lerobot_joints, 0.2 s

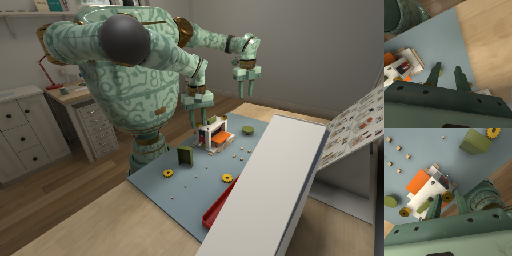R joints 100 1 -111 109 109 -82 164, 324 44 119, 0 -1 -100, -53 -85 0, 32. L joints 47 71 -45 127 115 -117 -127, 369 333 161, 1 1 -100, 58 82 1, 34. Torso joints 329. Base. Camera 739 -423 450, -61 63 -49, 74 67 -7
{"right_j1.pos": 100.1, "right_j2.pos": 0.7, "right_j3.pos": -111.3, "right_j4.pos": 108.6, "right_j5.pos": 109.2, "right_j6.pos": -82.2, "right_j7.pos": 163.6, "right_grip.pos": 29, "left_j1.pos": 47.0, "left_j2.pos": 71.4, "left_j3.pos": -45.4, "left_j4.pos": 127.4, "left_j5.pos": 114.6, "left_j6.pos": -116.9, "left_j7.pos": -126.6, "left_grip.pos": 31, "t1.pos": 328.8, "forward.pos": 0.0, "left.pos": 0.0, "turn_left.pos": 0.0}

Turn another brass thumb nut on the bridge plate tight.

{"right_j1.pos": 100.0, "right_j2.pos": 0.8, "right_j3.pos": -111.1, "right_j4.pos": 108.6, "right_j5.pos": 109.3, "right_j6.pos": -82.5, "right_j7.pos": 161.7, "right_grip.pos": 35, "left_j1.pos": 46.9, "left_j2.pos": 71.4, "left_j3.pos": -45.4, "left_j4.pos": 127.4, "left_j5.pos": 114.6, "left_j6.pos": -116.9, "left_j7.pos": -126.6, "left_grip.pos": 31, "t1.pos": 328.8, "forward.pos": 0.2, "left.pos": 0.0, "turn_left.pos": 0.0}
